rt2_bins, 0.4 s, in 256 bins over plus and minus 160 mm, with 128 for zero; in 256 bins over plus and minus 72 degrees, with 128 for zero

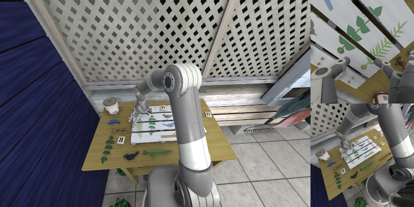R 571 219 102, 0 0 -100, -62 79 0, 69, tips 0 -47 176, 30 125 157, 0 45 178, -30 125 157. Base. Camera 21 152 810, 70 -4 -71, -6 -100 0

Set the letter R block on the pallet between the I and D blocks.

0 65 197 128 129 128 168 139 128 128 128 128 128 128 128 128 128 128 128 128 128 128 128
